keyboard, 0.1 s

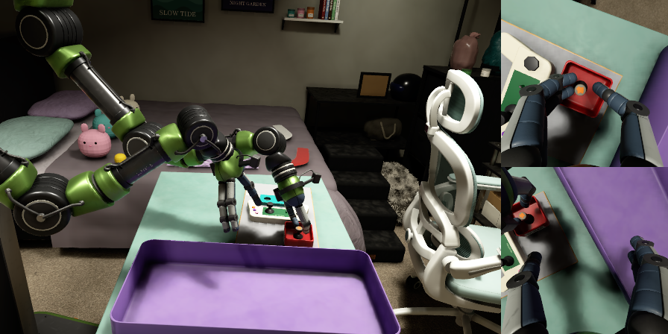R 12 467 788, 36 90 -23, -42 -7 -90, 126, tips 0 -75 145, 12 74 147, -12 74 147. L 166 545 868, 36 93 10, 25 0 -97, 24, tips 0 21 144, 12 -19 146, -12 -23 147. Base. Camera 1399, 2 41 91, 100 -5 0

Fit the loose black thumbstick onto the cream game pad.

L> z2 thumb 0 1 1
